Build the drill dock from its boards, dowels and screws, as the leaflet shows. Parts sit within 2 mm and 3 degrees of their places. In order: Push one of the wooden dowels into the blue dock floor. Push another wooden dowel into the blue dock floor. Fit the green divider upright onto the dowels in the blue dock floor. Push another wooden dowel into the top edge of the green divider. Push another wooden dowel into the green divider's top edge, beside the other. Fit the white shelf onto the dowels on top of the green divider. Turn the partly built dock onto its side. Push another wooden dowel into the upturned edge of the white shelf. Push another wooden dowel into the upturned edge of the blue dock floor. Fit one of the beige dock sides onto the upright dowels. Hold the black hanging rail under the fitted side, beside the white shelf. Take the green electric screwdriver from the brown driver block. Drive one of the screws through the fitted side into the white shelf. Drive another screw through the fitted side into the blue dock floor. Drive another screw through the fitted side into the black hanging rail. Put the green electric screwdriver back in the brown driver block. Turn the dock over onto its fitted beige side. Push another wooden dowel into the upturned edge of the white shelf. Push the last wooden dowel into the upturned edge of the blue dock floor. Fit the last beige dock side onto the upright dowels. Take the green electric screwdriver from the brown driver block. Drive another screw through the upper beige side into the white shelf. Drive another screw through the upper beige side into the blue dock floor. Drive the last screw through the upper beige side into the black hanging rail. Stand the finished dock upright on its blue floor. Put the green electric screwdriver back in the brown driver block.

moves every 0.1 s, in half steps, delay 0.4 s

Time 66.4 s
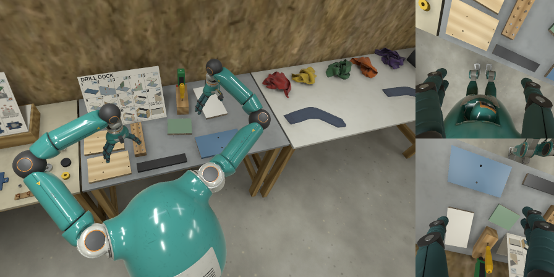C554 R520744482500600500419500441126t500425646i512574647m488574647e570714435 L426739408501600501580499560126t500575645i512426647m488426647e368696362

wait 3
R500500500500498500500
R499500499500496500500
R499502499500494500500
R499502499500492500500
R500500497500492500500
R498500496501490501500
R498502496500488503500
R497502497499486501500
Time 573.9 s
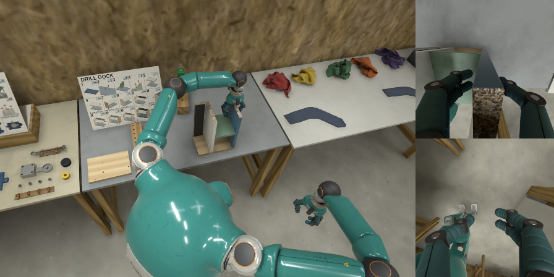C554 R616759348500600500573501431036t500473645i512526647m488526646e616674278 L549757482502600501596498528042t500530646i512471647m488471647e479693455

L497536500
L497542500
L496544499
L496544499
hold
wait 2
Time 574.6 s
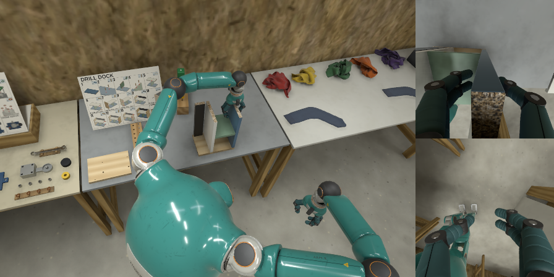C554 R615759348500600500573501431036t500473645i512526647m488526646e616674278 L549757482502600501596498528042t500530646i512471647m488471647e479694455

L497544500
L496546499
hold
hold
hold
R503450505t500491500i500509500m500508500 L494518500
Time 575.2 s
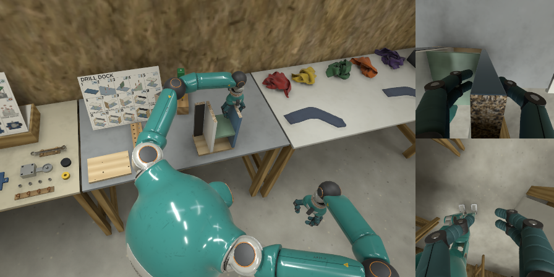C554 R615759348500600500573501431036t500473645i512526647m488526646e616674278 L549758482502600501596498528042t500530646i512471647m488471647e479694456

R503410505t500483500i500517500m500517500 L496488502
R500430503t500476500i500524500m500524500 L499444501
R499474499t500473500i500527500m500527500 L500398500
Rt500474500i500528500m500528500 L498382496
Rt500473499i500525499m500525499 L494392495
Rt500475494i500527492m500527492 L475408489
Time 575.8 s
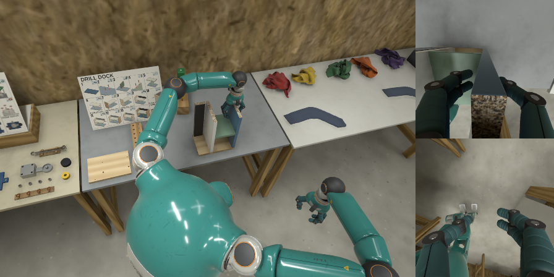C554 R616749348500600500573501431050t500466645i512533647m488533647e615673275 L549757482500600500596500528042t500530646i512471647m488471647e479694456

Rt500478491i500523490m500523490 L452420479
R499504501t500484490 L430432467
Rt500490494 L418444459
Rt500496497 L408458456e406474494
Rt500500499i500501499 L404472454e402482490
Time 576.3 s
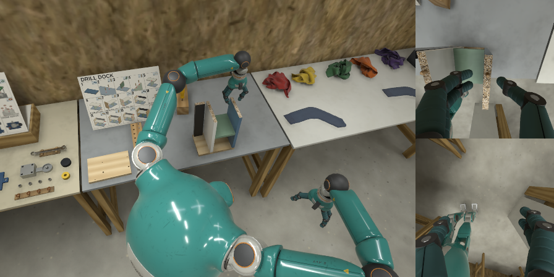C554 R616745348500600501573501431126t500424645i512573646m488573646e614672274 L546728480501600501596499527042t500530646i512471647m488471647e477681453

Rt500501500 L401488452e399494487
L401506449e399506484
L405526453e403512480
L418546459
L440564471
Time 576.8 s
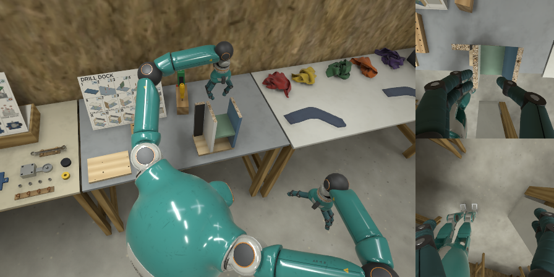C554 R616745348500600501573501431126t500409636i512589638m488589637e614672274 L524713470501600501596499528042t500530646i512471647m488471647e453673451

L462572482
L480562490
L490544493
L494524497
hold
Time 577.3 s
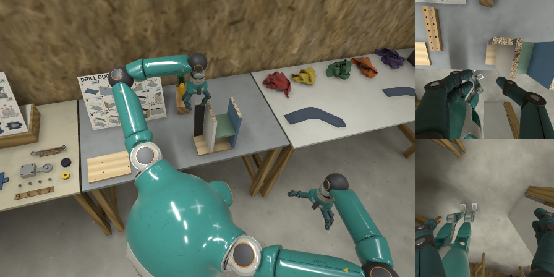C554 R616746348500600501573501431126t500410636i512589637m488589637e614671275 L500721458501600501596499527042t500530646i512471647m488471647e428677446

L500502500
hold
hold
hold
R500504500 L501502501
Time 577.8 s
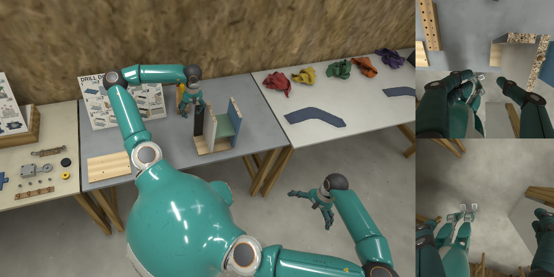C554 R616746348500600500573500431126t500410636i512589637m488589637e614671275 L497731456500600501596500528042t500530646i512471647m488471647e423679445

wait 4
B499503505
R500502500 B496507513
B494511523
B491515532
B489518541
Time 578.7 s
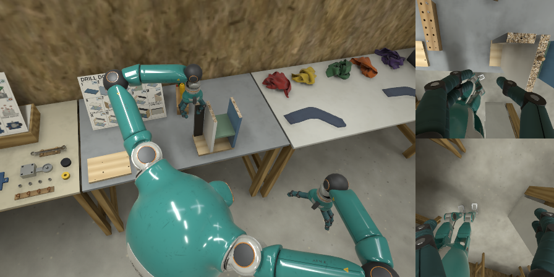C554 R616746348500600500573500431126t500410636i512589637m488589637e614672275 L497731457500600500596500528042t500530646i512471647m488471647e423679445

B487522549
B485525557
B483528563
B481531568
B479533573
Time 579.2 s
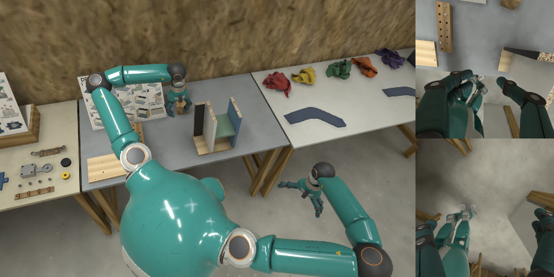C554 R606746361500600500579501439126t500410636i512589637m488589637e612672288 L478731458500600501593500537042t500530646i512471647m488471647e406679439

B478534576
R499500499 B478535579
B478536580
B477535580
B477535579
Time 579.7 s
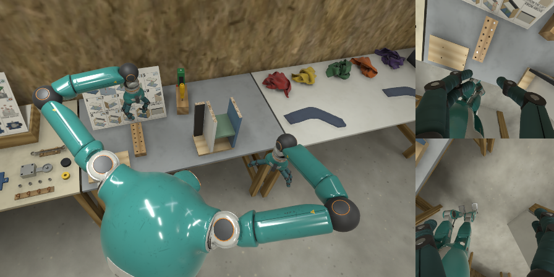C554 R578746390499600500592500460126t500410636i512589637m488589637e601672320 L430731452500600500581500558042t500530646i512471647m488471647e364679416

B478534577
B479533574
B481531570
B483529564
B484526558
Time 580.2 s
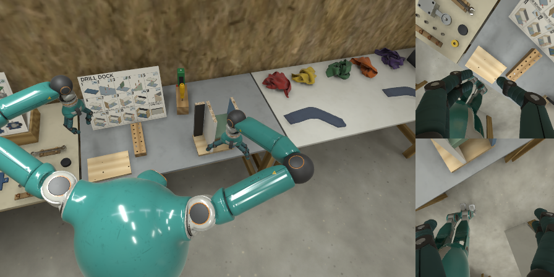C554 R534746414500600500599500489126t500410636i512589637m488589637e577672355 L374731429500600500560500580042t500530646i512471647m488471647e322679375

B486523551
B489519543
B491516534
B493512526
B496507517
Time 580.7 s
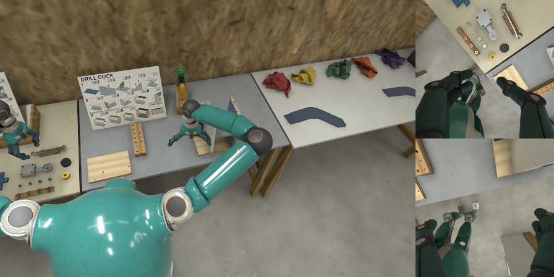C554 R492746423500600500599500515126t500410636i512589637m488589637e550672377 L334731396500600501537500593042t500530646i512471647m488471647e298679331

hold
hold
hold
hold
hold
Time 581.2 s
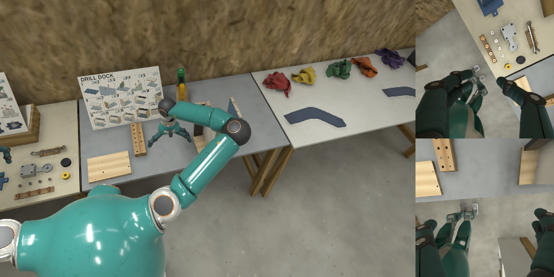C554 R472746424500600500596500527126t500410636i512589637m488589637e535672385 L319731378500600501526499597042t500530646i512471647m488471647e291679309

hold
hold
hold
R477504498500510500500
R449514497501522501500
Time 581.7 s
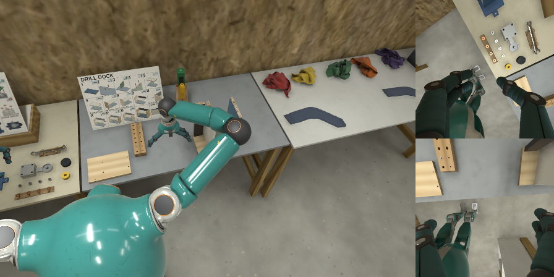C554 R473746424500600500596500527126t500410636i512589637m488589637e535672385 L319731378500600500526500597042t500530646i512471647m488471647e291679309

R423526496501534501500
R406536497500544500500
R401540497500546500500e405486558
R399538496500546500500
R399536496501546501500
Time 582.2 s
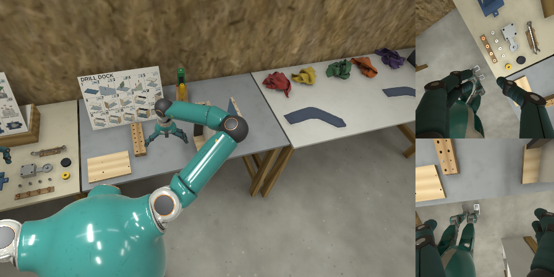C554 R468748424499600500598501519126t500410636i512589637m488589637e532671388 L319731378500600500526500597042t500530646i512471647m488471647e291679309

R399538496500546503500
R399540496500546503500e396506533
R399540496501548501500
R401538497501546501500
R399538496500546503500
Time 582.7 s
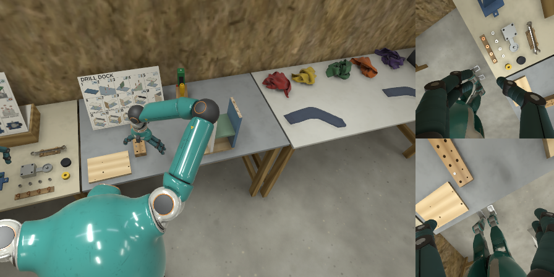C554 R441758423500600501597500477126t500410636i512589637m488589637e507668403 L319731378500600500526500597042t500530646i512471647m488471647e291679309

R399538496501546501500
R399538496501546501500
R399538496501546501500
R401538497501546501500
R402538496500544503500e404542478
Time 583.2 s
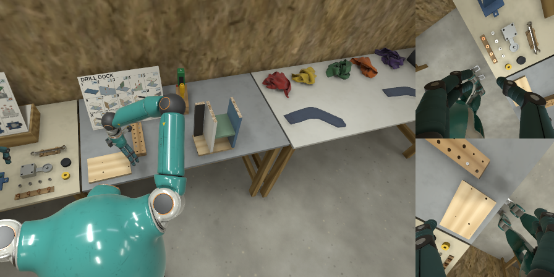C554 R413769421499600501578501438126t500410636i512589637m488589637e477673410 L319731378500600500526500597042t500530646i512471647m488471647e291679309

R409538497500542503500
R435538498501530501500
R463540499501516501500
R483538501501508501500
R496536502
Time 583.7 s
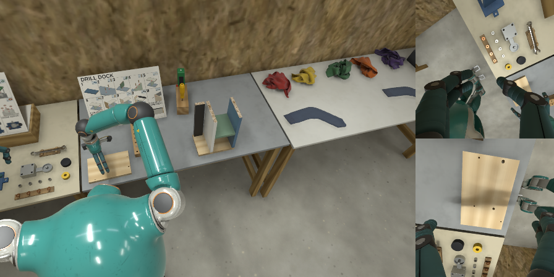C554 R385780420500600502544502410126t500410636i512589637m488589637e449684407 L319731378500600500526500597042t500530646i512471647m488471647e291679309

R499522501
R500508500
hold
hold
hold
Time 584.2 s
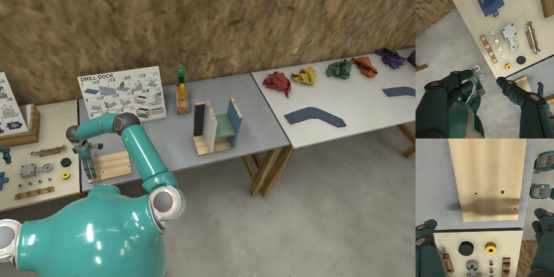C554 R375790420500600502529502404126t500410636i512589637m488589637e439694404 L319731378500600500526500597042t500530646i512471647m488471647e291679309

hold
hold
R500502500
hold
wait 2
R499510499
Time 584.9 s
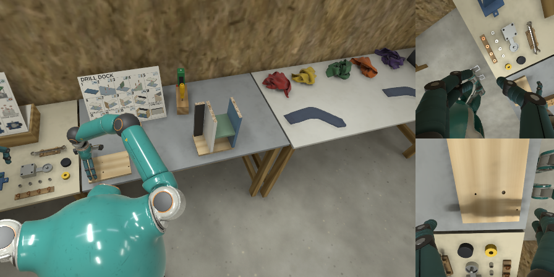C554 R375791420499600502529502404126t500410636i512589637m488589637e439694404 L319731378500600500526500597042t500530646i512471647m488471647e291679309

R498520496
R497530495500498500500
R496536496
R497538497
R500534500
R500526500
